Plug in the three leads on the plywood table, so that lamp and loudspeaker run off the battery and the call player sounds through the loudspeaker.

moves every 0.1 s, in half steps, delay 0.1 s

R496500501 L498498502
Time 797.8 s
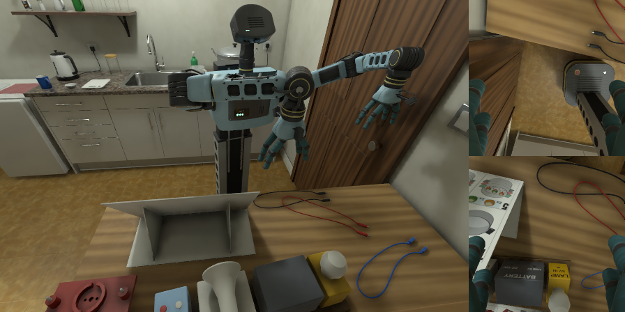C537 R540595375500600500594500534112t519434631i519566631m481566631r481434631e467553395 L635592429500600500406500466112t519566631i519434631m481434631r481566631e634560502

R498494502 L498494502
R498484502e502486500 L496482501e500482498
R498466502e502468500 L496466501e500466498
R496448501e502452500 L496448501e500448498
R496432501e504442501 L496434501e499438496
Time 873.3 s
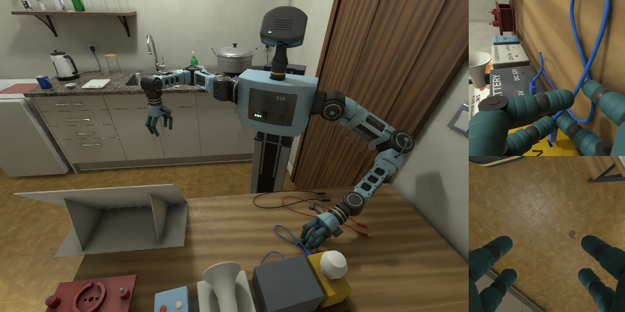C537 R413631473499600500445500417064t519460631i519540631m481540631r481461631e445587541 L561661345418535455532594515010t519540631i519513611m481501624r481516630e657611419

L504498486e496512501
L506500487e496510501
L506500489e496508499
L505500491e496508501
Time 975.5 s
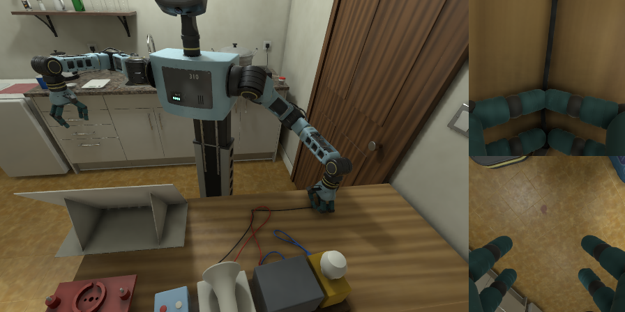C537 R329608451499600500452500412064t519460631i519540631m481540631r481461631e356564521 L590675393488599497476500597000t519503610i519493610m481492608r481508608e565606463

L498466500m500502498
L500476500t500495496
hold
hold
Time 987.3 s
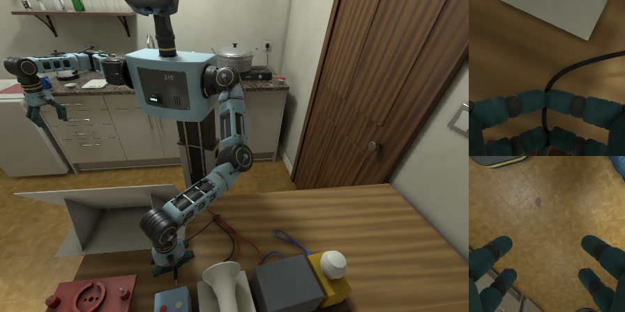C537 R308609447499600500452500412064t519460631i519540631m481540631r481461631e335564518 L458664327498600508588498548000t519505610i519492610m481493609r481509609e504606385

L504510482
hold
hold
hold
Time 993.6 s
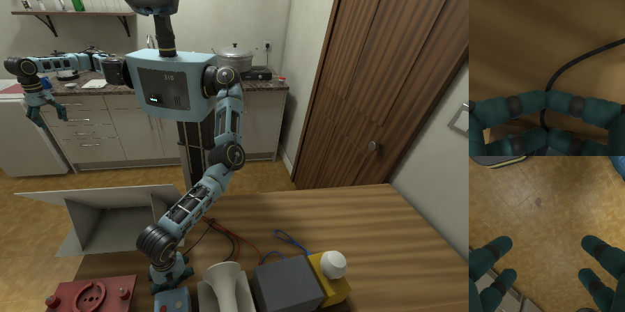C537 R308609447499600500452500412064t519460631i519540631m481540631r481461631e335564519 L460666317498600506588498547000t519505609i519493609m481493609r481507608e497601380

Lt500523514i500483512m500483512r500520515
Lt500533515i500467516m500467516r500531517
Lt500533510i500464513m500464514r500534513
L502500500t500520504i500476506r500523506
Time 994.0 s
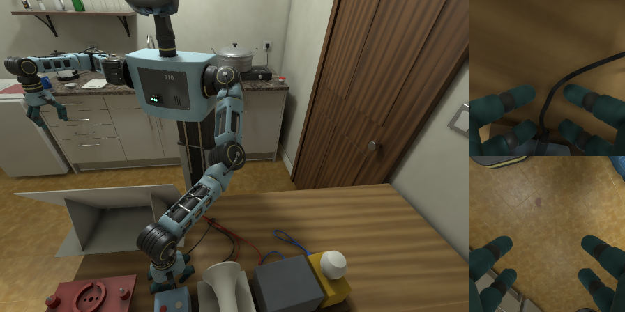C537 R308609447499600500452500412064t519460631i519540631m481540631r481461631e335564519 L460666317499600506588498547036t519528623i519476622m481476622r481525622e497601380

Lm500488502
Lt500502501i500497500m500497500r500504501
L502496502
L503490504m500501500
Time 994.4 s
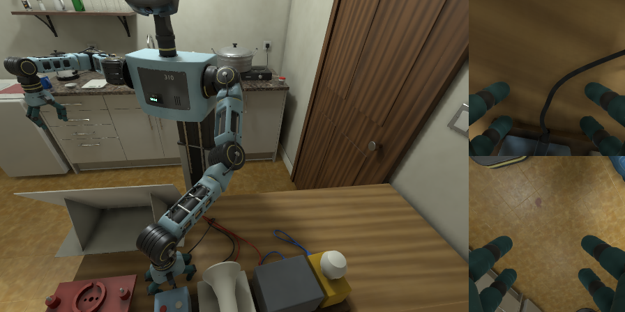C537 R308609447499600500452500412064t519460631i519540631m481540631r481461631e335564518 L460666317499600506588498547066t519541626i519459625m481458625r481541625e497601380

L503480506
L504464513500496500500
L504444519500492500500
L503420527500484500500
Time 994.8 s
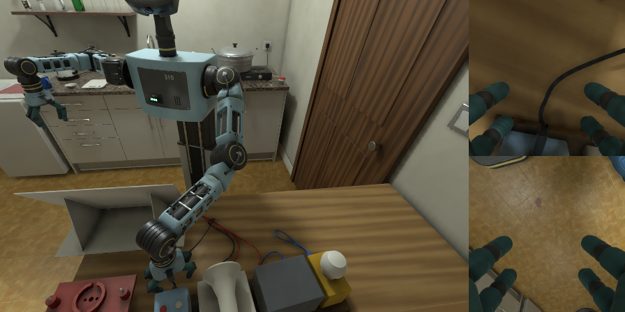C537 R308609447499600500452500412064t519460631i519540631m481540631r481461631e335564518 L460662318499600506588498548066t519541626i519459625m481459625r481541626e499601381

L504398533500476500500
L501380536500468500500
L499370538500460500500
L496362534500456500500e526472485
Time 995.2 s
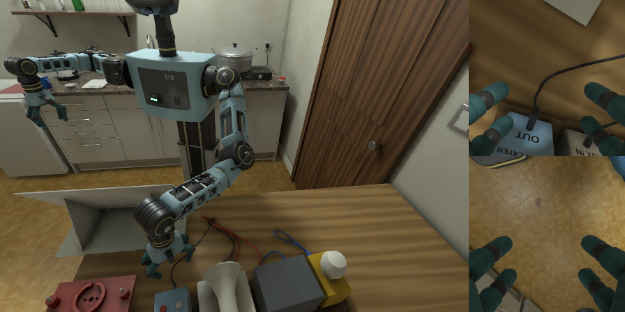C537 R308609447499600500452500412064t519460631i519540631m481540631r481461631e335564518 L460647322498600505581499559066t519541626i519459625m481459625r481541626e505602382

L492356531500454500500e526450473
L488356529500454498500e527430463
L482358528500454498500e519420460
L472366531500452498500e509416461
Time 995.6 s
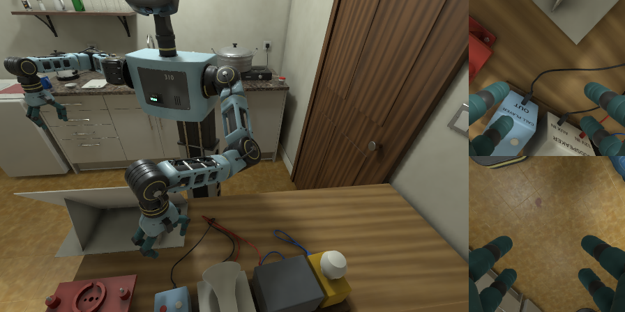C537 R308609447499600500452500412064t519460631i519540631m481540631r481461631e335564518 L458625327497600503565500576066t519541626i519459625m481459625r481541626e509597379

L457376537500452498500e499414464
L438392544500452498500e482414465
L419408552500452498500e464422469
L402422558500452500500e447430473
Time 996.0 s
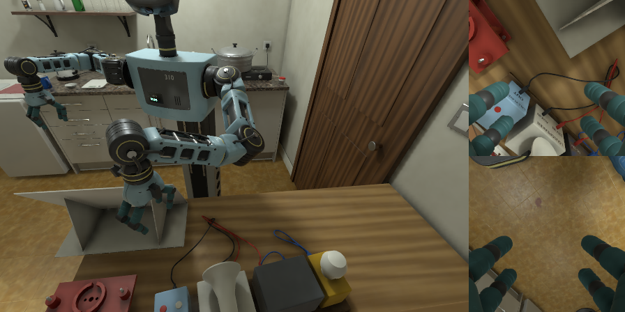C537 R308609447499600500452500412064t519460631i519540631m481540631r481461631e335564518 L451607332498600501543500590066t519541626i519459625m481459625r481541626e510584373

L389438558500452500500e434432477
L379454559500454500500e428428482
L374470556500454500500e421424488
L370486551500454500500e412418492
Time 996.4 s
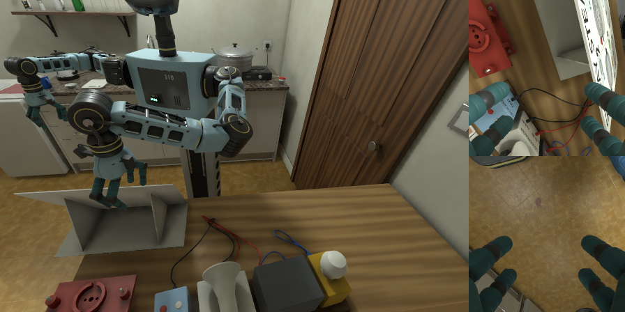C537 R308609447499600500452500412064t519460631i519540631m481540631r481461631e335564518 L434598340499600500520500598066t519541626i519459625m481459625r481541626e501573369

L373496544500454500500e407430502
L388504538500460500500e408448512
L407508530500466500500
L435510522498476502500
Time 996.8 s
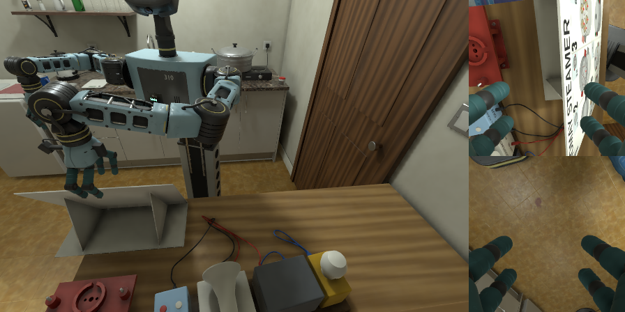C537 R308609447499600500452500412064t519460631i519540631m481540631r481461631e335564518 L415597347500600501497499600066t519541626i519459625m481459625r481541626e487562369

L458508515498484502500
L479504509
L491502505
hold
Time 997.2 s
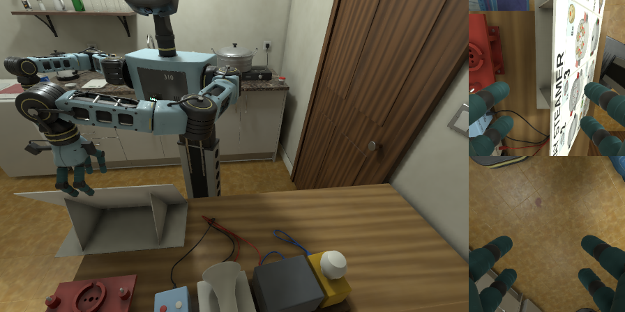C537 R308609447499600500452500412064t519460631i519540631m481540631r481461631e335564518 L408599349500600500488500599066t519541626i519459625m481459625r481541626e480561370

hold
hold
L501504504
L501512508
L502524512
